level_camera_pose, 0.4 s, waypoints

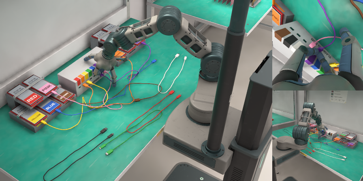R -183 1133 1495, -30 89 34, -61 10 -79, 0, tips 0 -9 155, 97 0 156, 0 8 156, -98 0 156. Base. Camera 1201, 0 64 77, 100 0 0
R454783624470589534439510421000t500500500i500500500m500500500r500500500 B500500500

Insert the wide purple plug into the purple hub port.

R453783625469588535439510421000t500527479m500460463r501500500
